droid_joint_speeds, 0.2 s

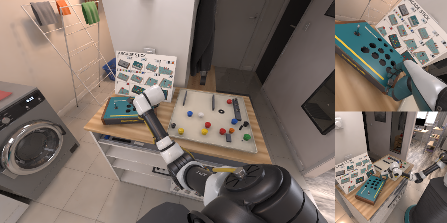R joints 30 9 94 -6 -88 22, 563 -329 75, 0 0 -100, 90 -43 0, 25, tips 14 28 124, 24 67 125, 6 67 125, -9 40 59, -21 40 54. Torso joints 364. Base. Head -38 42. Camera 71 -55 611, 57 -46 -69, -61 -79 2

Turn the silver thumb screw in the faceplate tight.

[-0.02, 0.61, 0.07, 1.69, 0.09, -1.50, 0.73, 0.000, 0.000, 0.000, 0.000, 0.000, 0.000, 0.000, 0.000, 0.000, 0.001, -0.002, 0.000, 0.000, 0.000, 0.000, 0.000, 0.000, 0.000, 0.00, 0.00, 0.00]
